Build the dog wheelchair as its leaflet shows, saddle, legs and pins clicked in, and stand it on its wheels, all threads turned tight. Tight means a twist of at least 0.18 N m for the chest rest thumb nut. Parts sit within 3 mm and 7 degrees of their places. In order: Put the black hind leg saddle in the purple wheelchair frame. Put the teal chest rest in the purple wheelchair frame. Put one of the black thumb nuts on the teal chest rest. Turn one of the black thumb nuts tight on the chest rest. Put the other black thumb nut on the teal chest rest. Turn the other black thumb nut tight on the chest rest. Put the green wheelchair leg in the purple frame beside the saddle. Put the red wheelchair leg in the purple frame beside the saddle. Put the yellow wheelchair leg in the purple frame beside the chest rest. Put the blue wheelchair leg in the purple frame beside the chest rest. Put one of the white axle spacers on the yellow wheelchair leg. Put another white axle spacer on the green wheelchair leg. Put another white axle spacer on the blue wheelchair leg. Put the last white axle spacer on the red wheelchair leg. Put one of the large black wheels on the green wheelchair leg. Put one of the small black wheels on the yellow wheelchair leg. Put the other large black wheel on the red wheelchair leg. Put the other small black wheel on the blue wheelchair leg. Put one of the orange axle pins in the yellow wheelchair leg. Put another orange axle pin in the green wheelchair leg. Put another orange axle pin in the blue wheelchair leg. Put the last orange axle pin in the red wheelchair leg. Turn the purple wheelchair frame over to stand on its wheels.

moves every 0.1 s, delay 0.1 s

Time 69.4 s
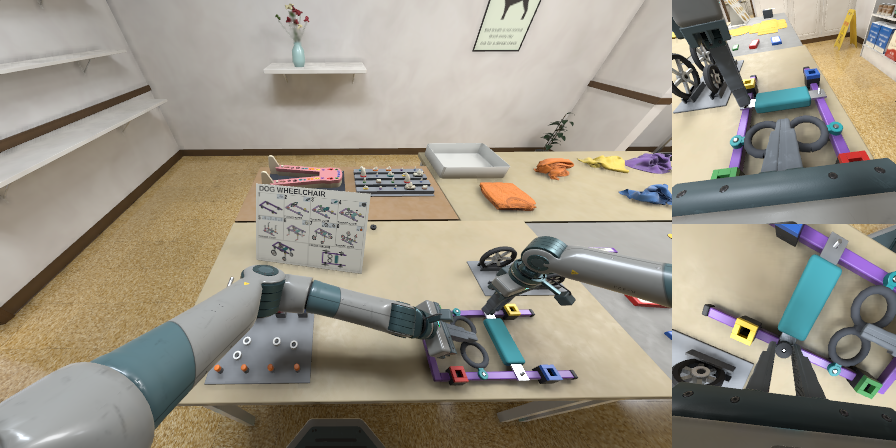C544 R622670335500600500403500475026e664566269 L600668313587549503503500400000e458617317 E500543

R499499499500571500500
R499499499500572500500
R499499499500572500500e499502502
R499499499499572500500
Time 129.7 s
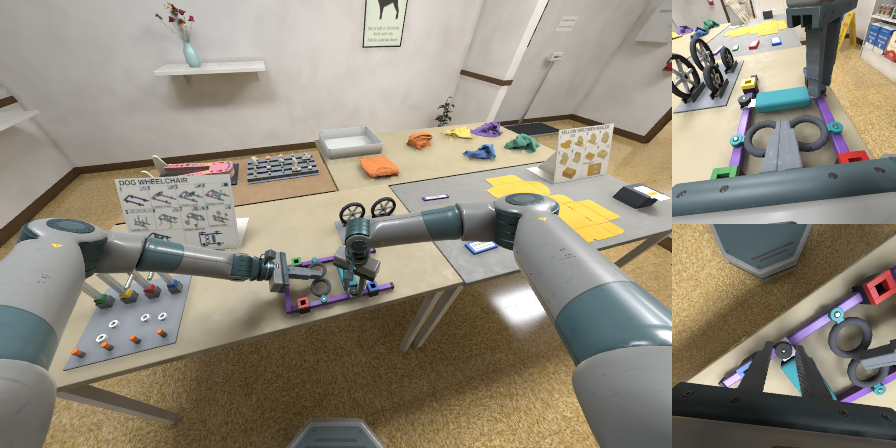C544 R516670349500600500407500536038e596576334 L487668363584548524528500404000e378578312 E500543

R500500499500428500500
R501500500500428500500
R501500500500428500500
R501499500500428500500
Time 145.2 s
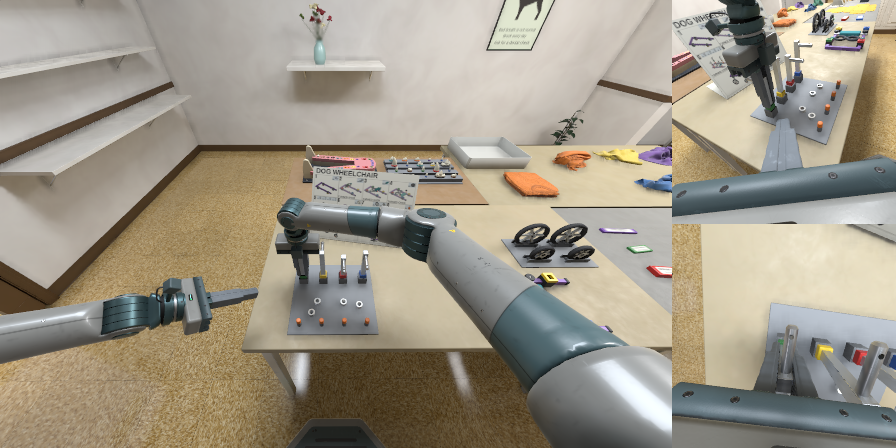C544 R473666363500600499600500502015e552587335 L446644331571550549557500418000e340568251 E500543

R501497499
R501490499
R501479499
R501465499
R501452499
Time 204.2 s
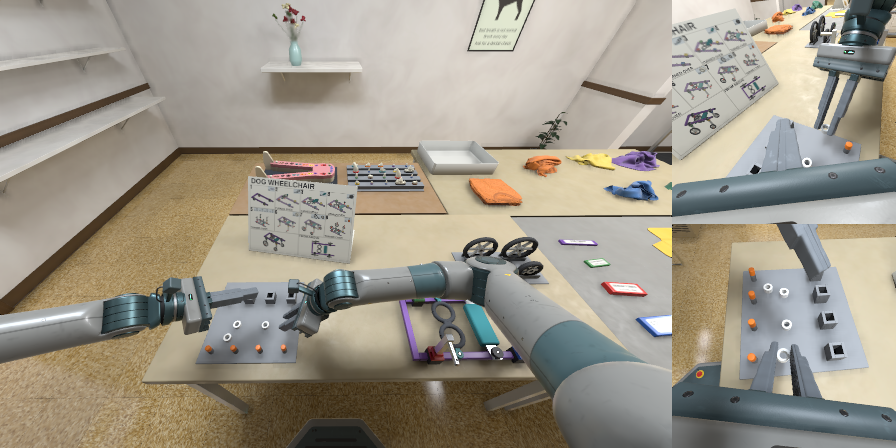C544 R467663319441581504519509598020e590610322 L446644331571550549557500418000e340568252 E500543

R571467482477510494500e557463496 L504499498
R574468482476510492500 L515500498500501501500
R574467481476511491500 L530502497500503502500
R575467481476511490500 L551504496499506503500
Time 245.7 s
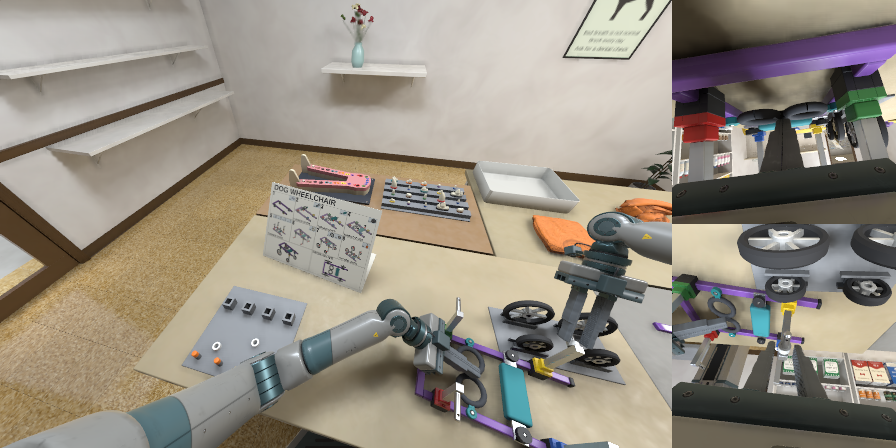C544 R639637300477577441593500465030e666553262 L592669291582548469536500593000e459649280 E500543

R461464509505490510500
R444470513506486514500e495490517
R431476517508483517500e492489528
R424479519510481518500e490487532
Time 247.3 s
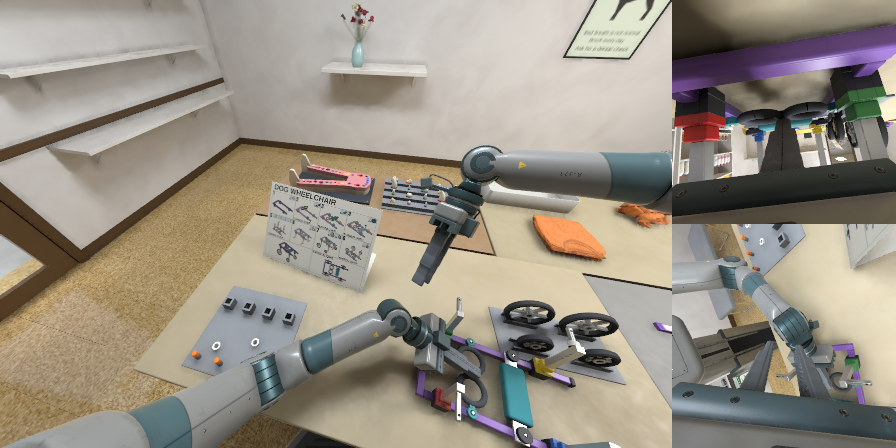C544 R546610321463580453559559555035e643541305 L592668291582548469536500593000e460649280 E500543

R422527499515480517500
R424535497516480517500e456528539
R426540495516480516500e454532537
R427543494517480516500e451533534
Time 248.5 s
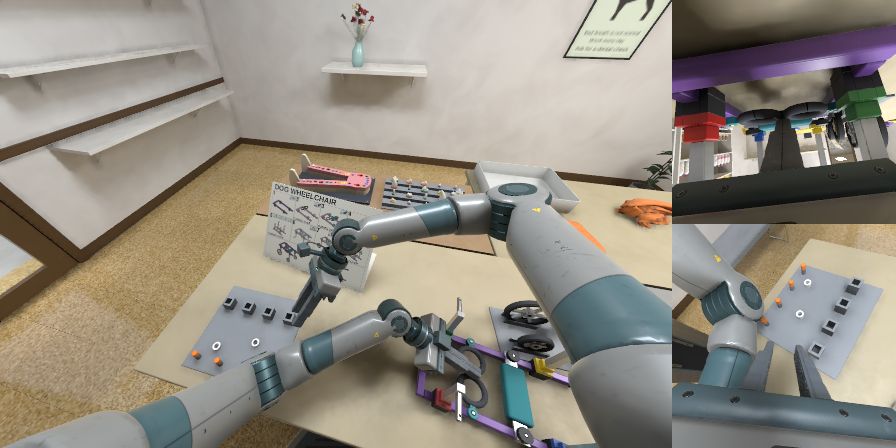C544 R472649315450579465474525593035e590572336 L593668291582548469536500593000e460649279 E500543

R434546492517483511500e439538500
R444542492513487509500
R457535492510491506500
R473525494
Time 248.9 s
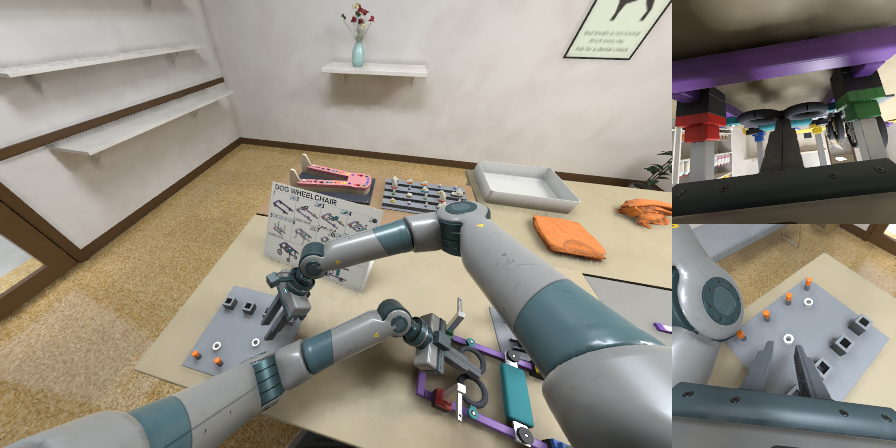C544 R451663312447579468454505589035e570584337 L593668291582548469536500593000e460649279 E500543

R486514497504498502500
hold
hold
hold
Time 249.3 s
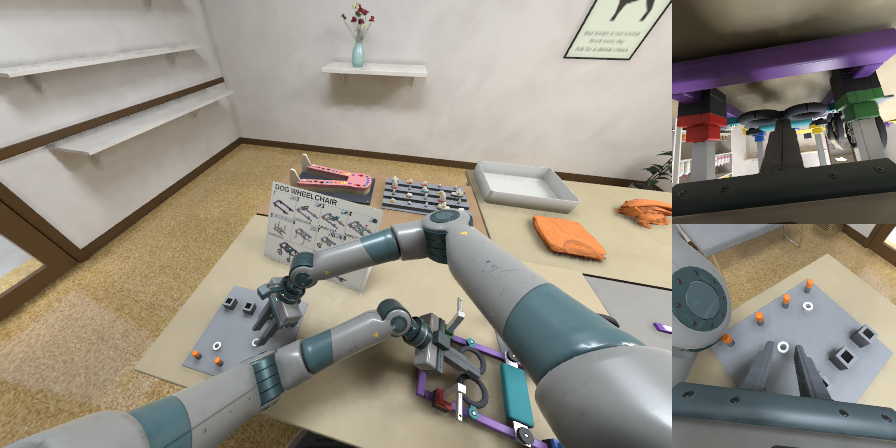C544 R446668311446579470451500587035e563588336 L593668291582549469536500593000e460648280 E500543

hold
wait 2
R502500499
hold
hold
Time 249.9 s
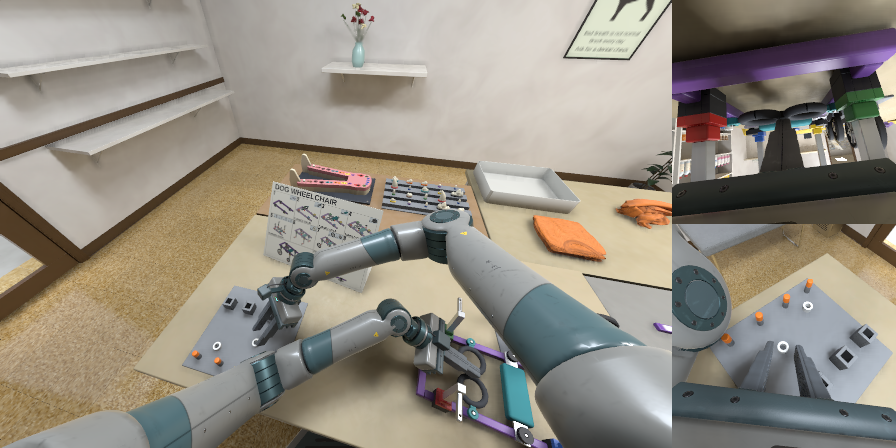C544 R446668311446579470451500587035e563588336 L593668291582549469536500593000e460648280 E500543

hold
hold
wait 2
R494508495
R487516492
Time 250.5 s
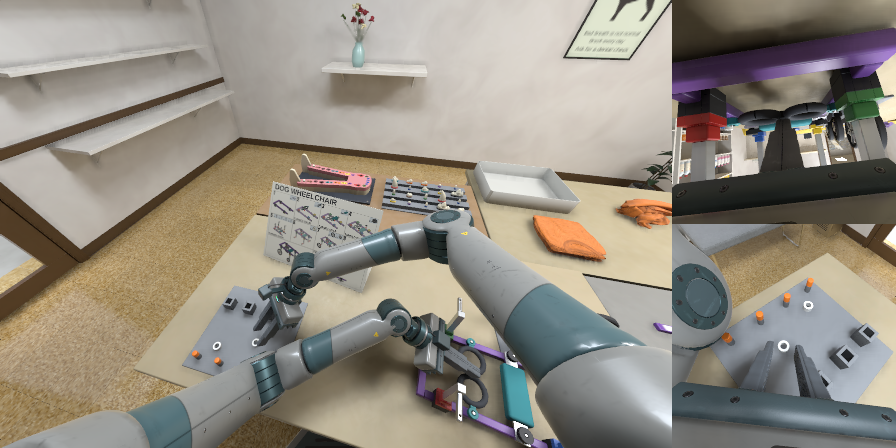C544 R446669311446579470451500587035e563589335 L592668291582549469536500593000e460648280 E500543

R485520490
R487517493500501500500
R492510495
hold
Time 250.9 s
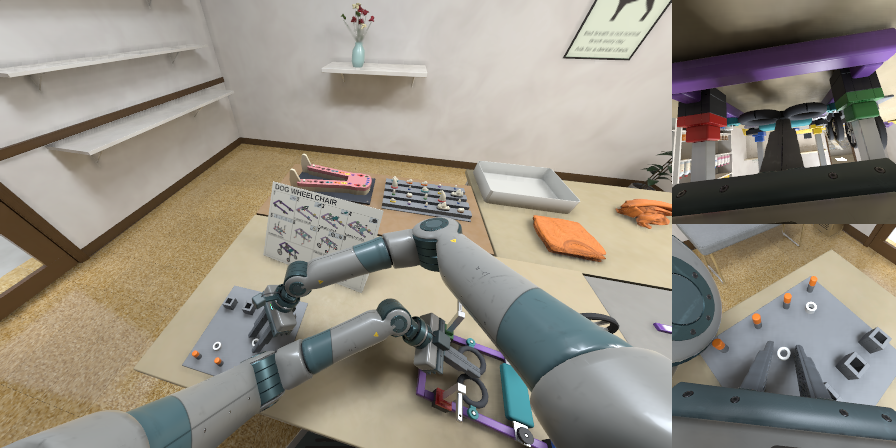C544 R442675308446579470452500587035e559593334 L593668291582549469536500593000e460648280 E500543

hold
hold
R500499499500500500465
hold
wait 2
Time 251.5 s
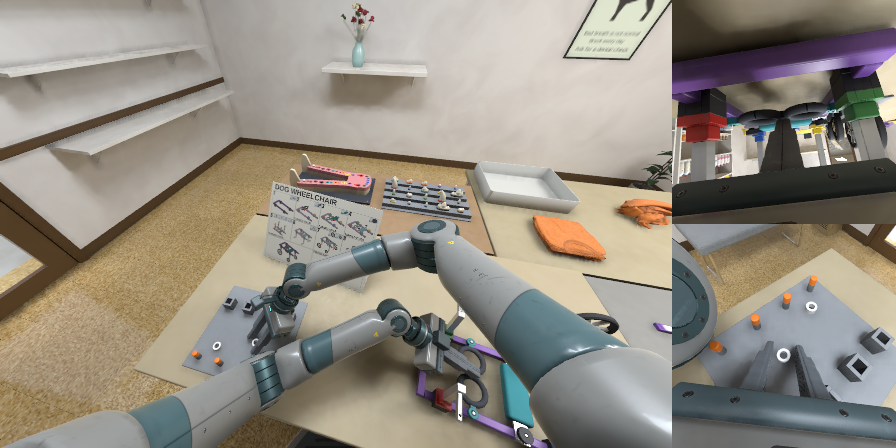C544 R441676308446579470452500588030e558594333 L593668291582549469536500593000e460648280 E500543

hold
hold
R501498499
R501491499
R503482500499501500500
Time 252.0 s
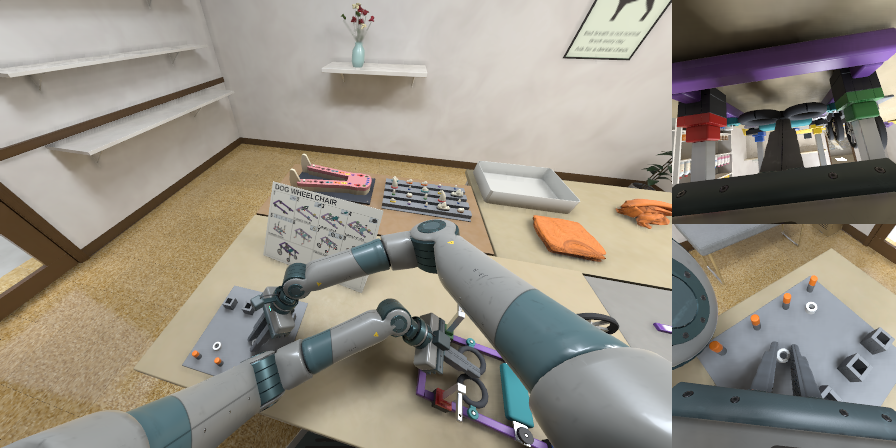C544 R442675308446579470452500588020e558594333 L593668291582549469536500593000e460648280 E500543

R510470503497503498500
R520463507493507496500
R535459513487512493500
R548459518481517491500e546473506
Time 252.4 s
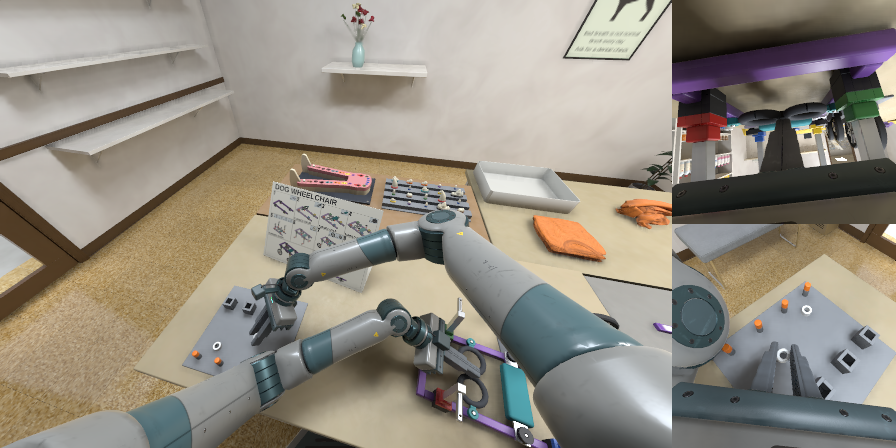C544 R446666310447579470457506590020e561589335 L593668291582549469536500593000e460648280 E500543

R559461523477521488500
R564462524476523487500
R566462525475523485500
R566462525475523484500
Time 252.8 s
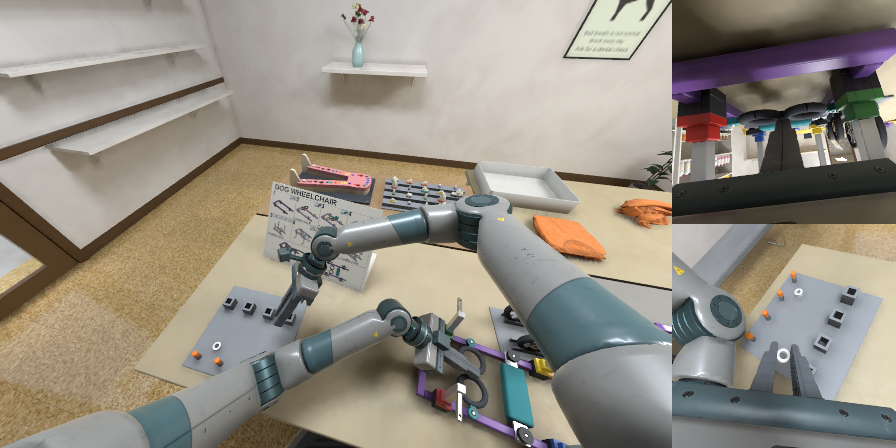C544 R464653318449578463482533593020e578579337 L592668291582549469536500593000e460648280 E500543

R567462525475523483500
R567463525476523483500
R567464525476523482500
R568467524476523481500e538470489
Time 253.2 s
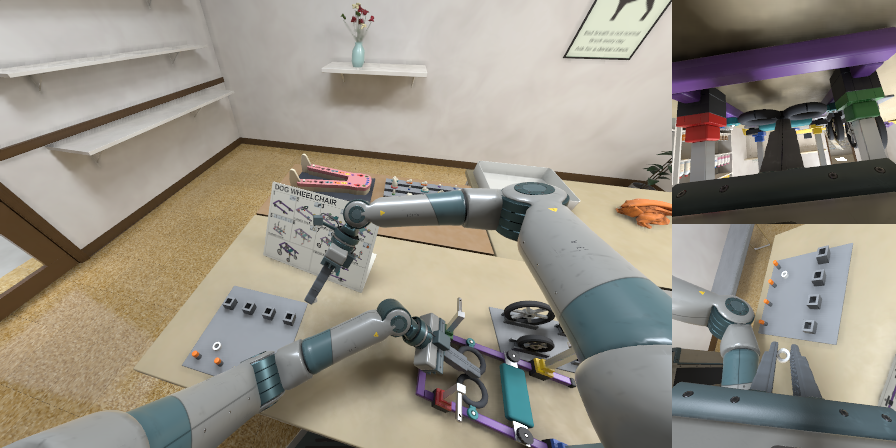C544 R487640327453576455516558580020e596570335 L592668291582549469536500593000e460648280 E500543

R570472523477523480500
R572478521477522479500
R575485518478522479500
R577491515478521478500
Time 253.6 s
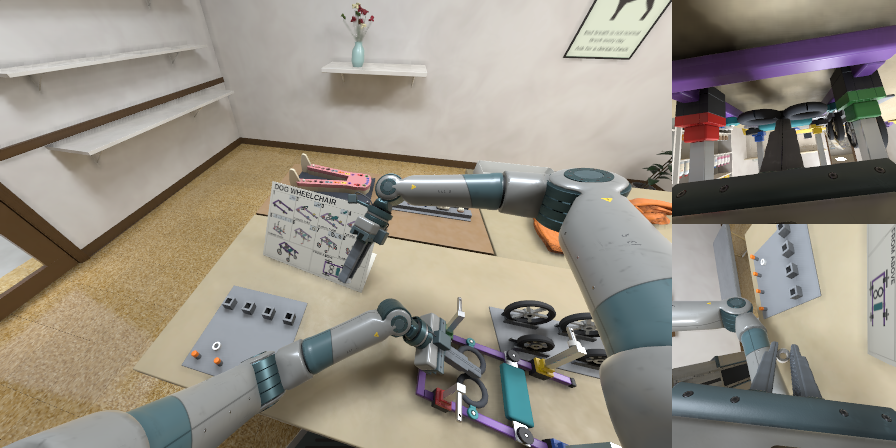C544 R510631335457573447549568554020e609560331 L593668291582548469536500593000e460648280 E500543

R578495514478521477500
R579497513478521476500e521486488
R579499511479521476500
R579501508480520475500
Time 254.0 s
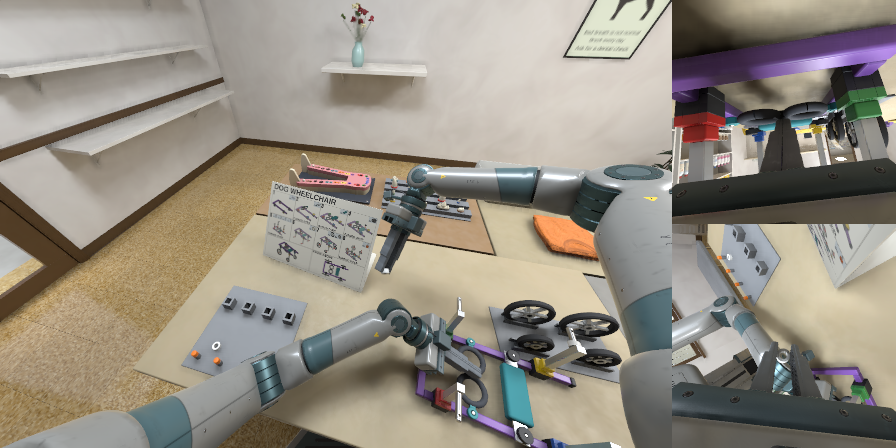C544 R540629342462569439579559517020e621554324 L593668291582548469536500593000e460648280 E500543

R579503502481520474500
R579506496481520474500
R579508489481519473500e517497487
R577512484482518473500e515497488
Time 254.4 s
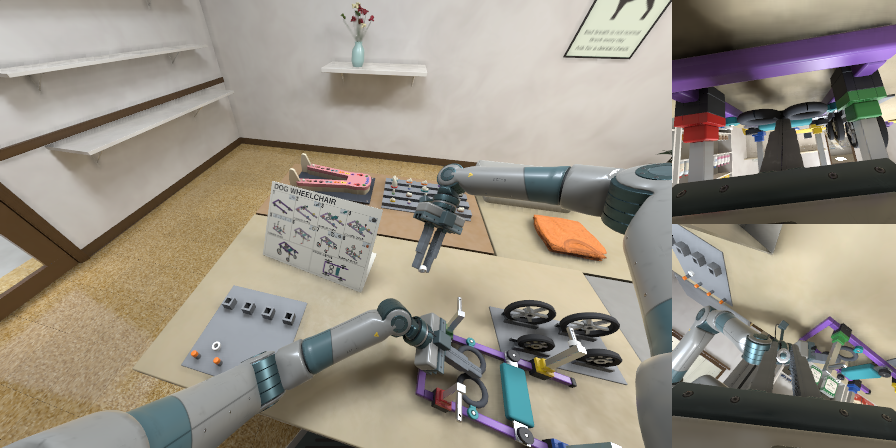C544 R563630342465566433592538490020e626553321 L593668291582548469536500593000e460648280 E500543

R568516482484516475500
R557522481486513478500
R540528483490509484500
R525533485494506489500
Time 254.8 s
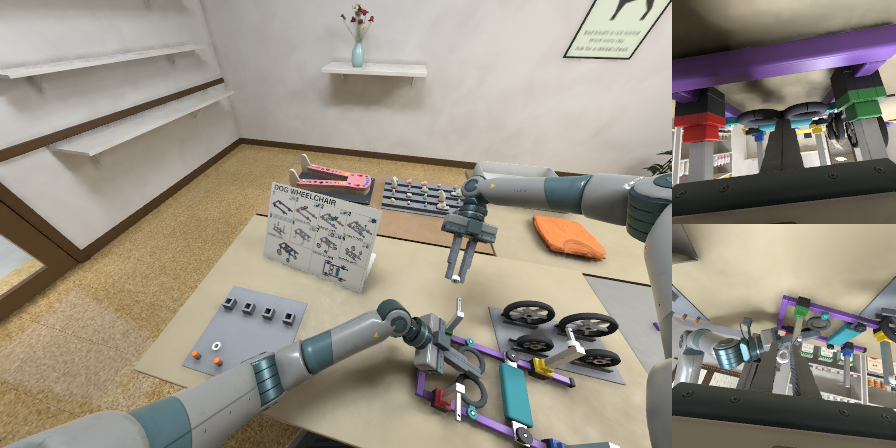C544 R585636337470562428594508468020e632553316 L592668291582548469536500593000e459649279 E500543

R511531489497503494500
R503526491
R499515495
R498507497
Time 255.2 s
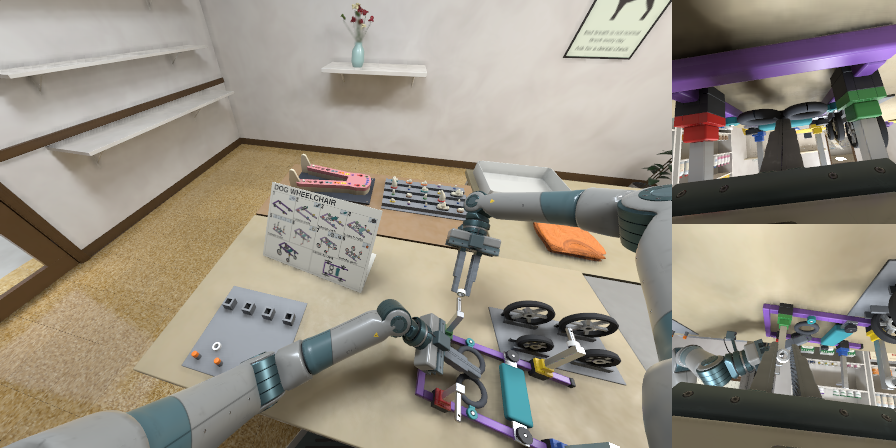C544 R590646334472561426593499464020e632558316 L592668291582548469536500593000e459649279 E500543

hold
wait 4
R498498499
hold
hold
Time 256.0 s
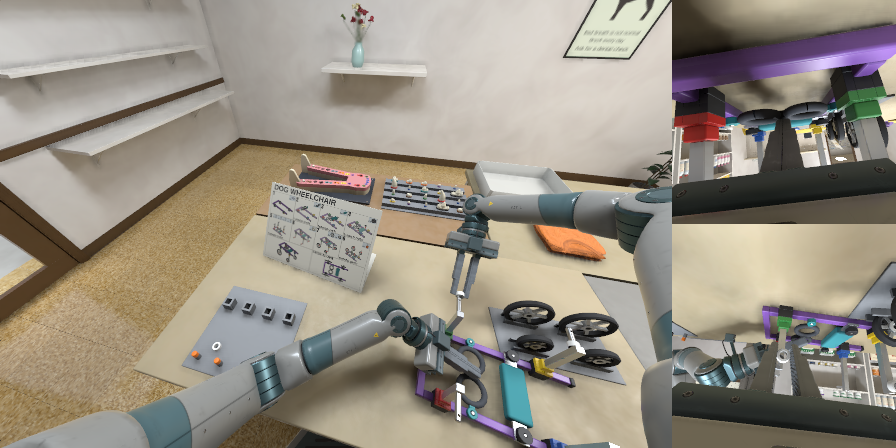C544 R589648334472561426593499464020e632559316 L592668291582548469536500593000e459649279 E500543

hold
R498500500
R497500500
R496500498
R496499496501500500500
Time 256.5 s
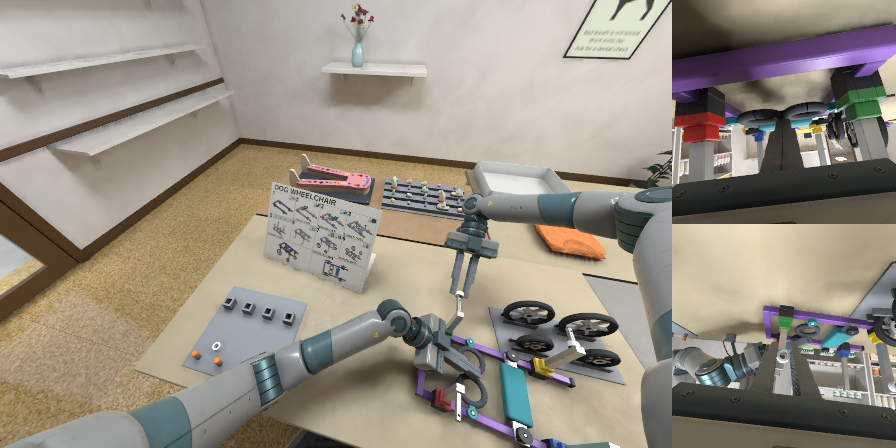C544 R589648334472561426593499464020e632560316 L592668291582548469536500593000e459649279 E500543

R496499493
R496499491
hold
hold
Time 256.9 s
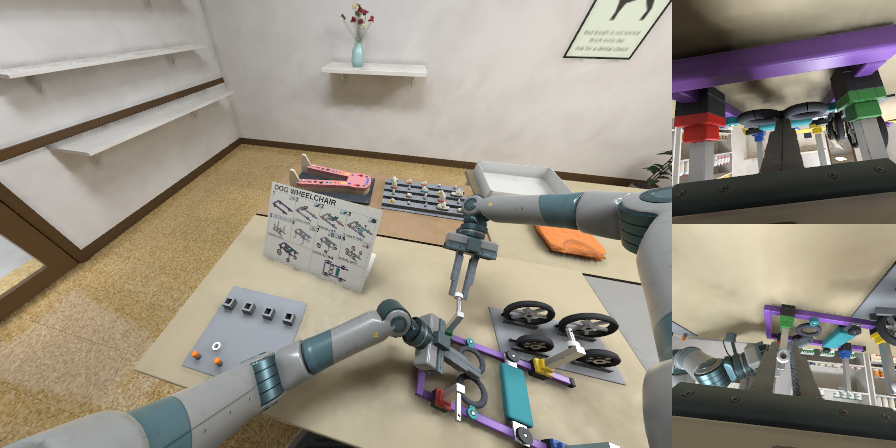C544 R588648332472562427593500464020e633559315 L592668291582548469536500593000e459649279 E500543

hold
R498500495
R497500493
R497500493
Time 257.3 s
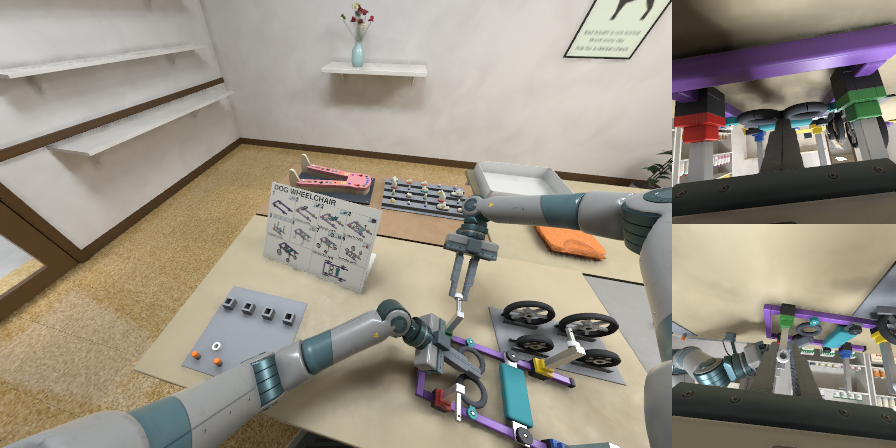C544 R587648331472562427593500464020e634559314 L592668291582548469536500593000e459649279 E500543

hold
hold
hold
R497500493
R495500488
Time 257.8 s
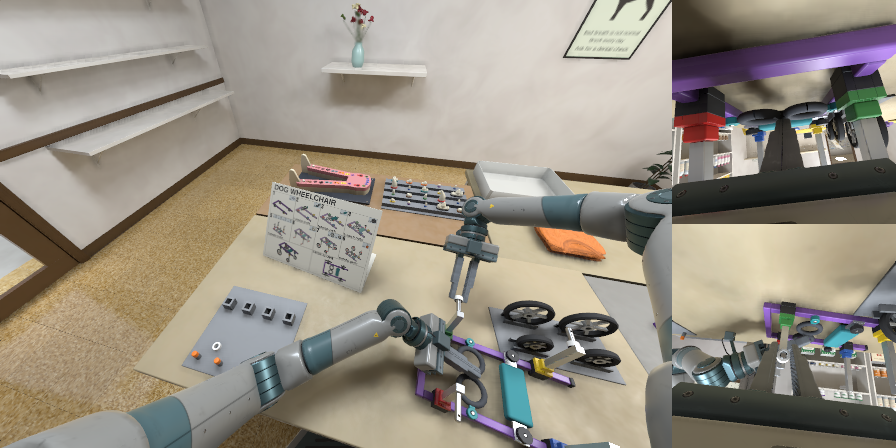C544 R587648330472562427593500464020e634559314 L592668291582548469536500593000e459649279 E500543

R491500480e511505489
R490500475
R491500477
R493500483
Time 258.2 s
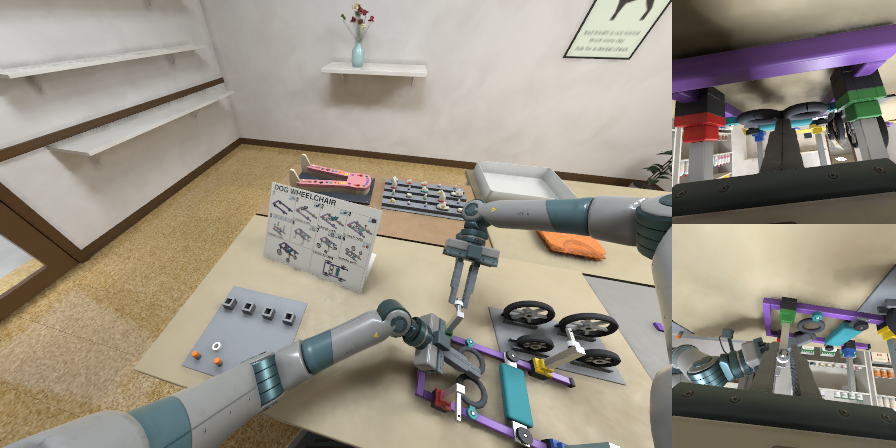C544 R585648325472562427593500464020e637559311 L592668291582548469536500593000e460649279 E500543

hold
hold
hold
R499500498
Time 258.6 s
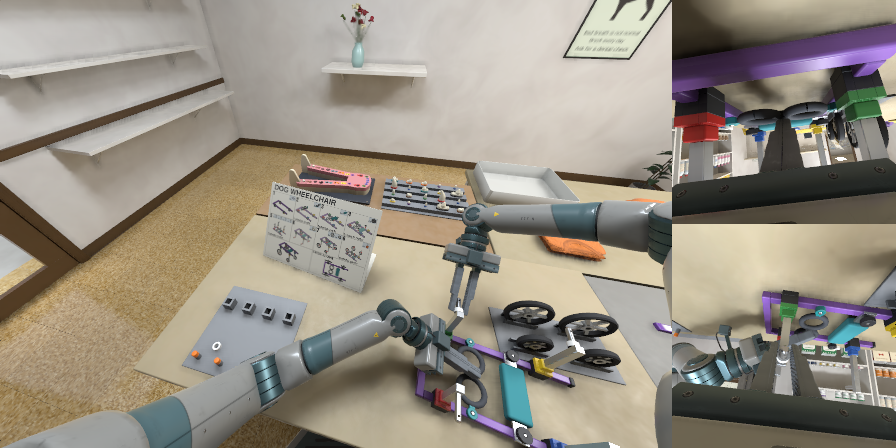C544 R584648321472562427593500464020e639559309 L592668291582548469536500593000e459649279 E500543

hold
hold
R499500498500500500510
hold
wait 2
